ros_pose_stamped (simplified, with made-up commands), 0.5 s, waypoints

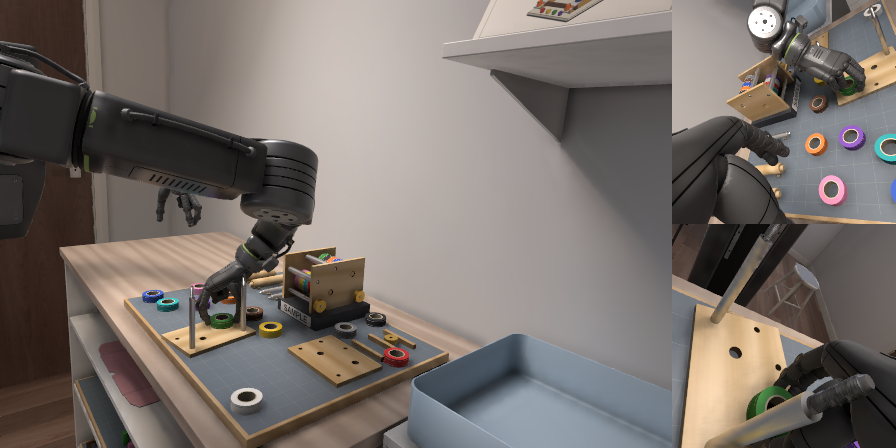R 422 -33 39, 0 0 -100, -84 55 0, 39, tips 13 12 104, 20 64 105, 5 64 105, -9 36 47, -18 35 42. L 441 217 190, 0 0 -100, -52 85 0, 74, tips 13 5 104, 20 -81 107, 5 -81 105, -8 -34 56, -18 -33 50. Base. Camera 19 -768 401, 67 71 -20, 73 -68 6
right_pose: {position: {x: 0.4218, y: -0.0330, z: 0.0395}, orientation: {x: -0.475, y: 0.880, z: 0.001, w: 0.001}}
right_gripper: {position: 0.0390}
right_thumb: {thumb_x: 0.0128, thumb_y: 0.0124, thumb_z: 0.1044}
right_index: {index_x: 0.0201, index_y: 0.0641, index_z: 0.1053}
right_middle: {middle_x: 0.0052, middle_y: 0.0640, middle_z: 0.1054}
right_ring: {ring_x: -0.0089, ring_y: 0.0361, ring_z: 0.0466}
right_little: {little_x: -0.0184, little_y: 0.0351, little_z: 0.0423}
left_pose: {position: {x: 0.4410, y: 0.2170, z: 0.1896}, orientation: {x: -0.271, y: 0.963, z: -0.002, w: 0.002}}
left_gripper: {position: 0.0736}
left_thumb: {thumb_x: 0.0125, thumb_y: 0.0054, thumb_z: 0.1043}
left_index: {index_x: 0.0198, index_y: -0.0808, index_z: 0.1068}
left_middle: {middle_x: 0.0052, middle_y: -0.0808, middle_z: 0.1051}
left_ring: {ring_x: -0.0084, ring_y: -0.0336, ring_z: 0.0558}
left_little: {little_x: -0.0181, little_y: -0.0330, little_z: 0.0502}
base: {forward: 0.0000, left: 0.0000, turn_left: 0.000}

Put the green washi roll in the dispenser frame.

right_pose: {position: {x: 0.4219, y: -0.0330, z: 0.0388}, orientation: {x: -0.475, y: 0.880, z: 0.001, w: 0.001}}
right_gripper: {position: 0.0526}
right_thumb: {thumb_x: 0.0128, thumb_y: 0.0062, thumb_z: 0.1044}
right_index: {index_x: 0.0202, index_y: 0.0720, index_z: 0.1053}
right_middle: {middle_x: 0.0052, middle_y: 0.0719, middle_z: 0.1054}
right_ring: {ring_x: -0.0089, ring_y: 0.0351, ring_z: 0.0496}
right_little: {little_x: -0.0184, little_y: 0.0331, little_z: 0.0458}
left_pose: {position: {x: 0.4412, y: 0.2169, z: 0.1894}, orientation: {x: -0.271, y: 0.963, z: -0.001, w: 0.002}}
left_gripper: {position: 0.0448}
left_thumb: {thumb_x: 0.0131, thumb_y: -0.0113, thumb_z: 0.1045}
left_index: {index_x: 0.0198, index_y: -0.0710, index_z: 0.1057}
left_middle: {middle_x: 0.0051, middle_y: -0.0705, middle_z: 0.1051}
left_ring: {ring_x: -0.0084, ring_y: -0.0336, ring_z: 0.0548}
left_little: {little_x: -0.0178, little_y: -0.0330, little_z: 0.0499}
